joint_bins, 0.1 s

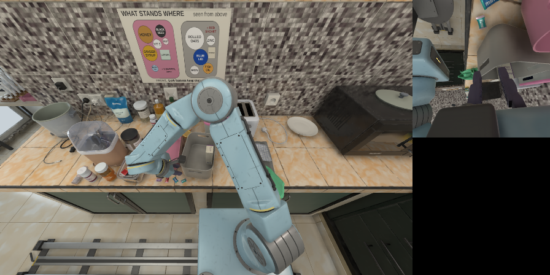R joints -27 43 50 115 -80 94 -33, 307 307 993, 22 -51 -83, 92 40 0, 28. Torso joints 572. Base. Head 0 49. Camera 18 184 1557, 66 0 -75, 0 -100 0

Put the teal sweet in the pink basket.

126 135 125 130 123 123 136 101 128 128 128 128 128 128
